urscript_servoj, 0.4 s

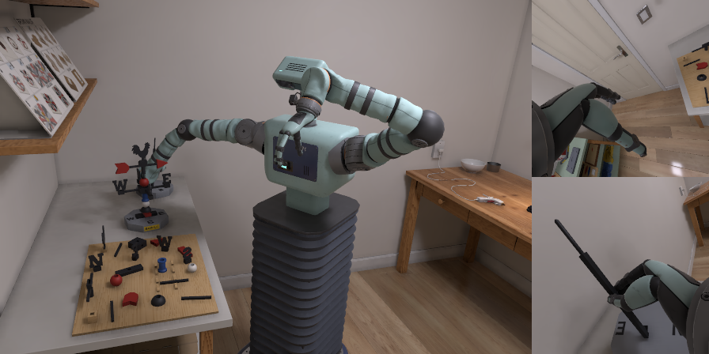R joints 28 88 -95 57 93 -95 -102, 48 -846 144, -27 -95 -18, -96 28 -7, 5, tips 14 29 104, 17 47 106, 4 48 105. L joints 117 81 -68 116 131 -109 98, 421 200 502, 0 0 -100, -100 0 0, 81, tips 13 10 103, 18 -89 104, 3 -90 105. Torso joints 296. Base. Camera 1245 753 807, -75 -57 -34, -61 79 4
servoj([0.4851, 1.5421, -1.6568, 0.9883, 1.6192, -1.6586, -1.7845]) # right
rq_move(238) # right
set_thumb([0.014, 0.029, 0.104]) # right
set_index([0.017, 0.047, 0.106]) # right
set_middle([0.004, 0.048, 0.105]) # right
servoj([2.0405, 1.4112, -1.1938, 2.0174, 2.2787, -1.9076, 1.7080]) # left
rq_move(0) # left
set_thumb([0.013, 0.010, 0.103]) # left
set_index([0.018, -0.089, 0.104]) # left
set_middle([0.003, -0.090, 0.105]) # left
set_torso([0.296])
set_base([0.000, 0.000, 0.0000])

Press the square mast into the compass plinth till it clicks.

servoj([0.4866, 1.4989, -1.6637, 0.9285, 1.6357, -1.7153, -1.7966]) # right
rq_move(255) # right
set_thumb([0.016, 0.042, 0.100]) # right
set_index([0.017, 0.037, 0.102]) # right
set_middle([0.004, 0.045, 0.104]) # right
servoj([2.0406, 1.4122, -1.1936, 2.0182, 2.2792, -1.9076, 1.7080]) # left
set_base([0.000, 0.000, -0.0001])
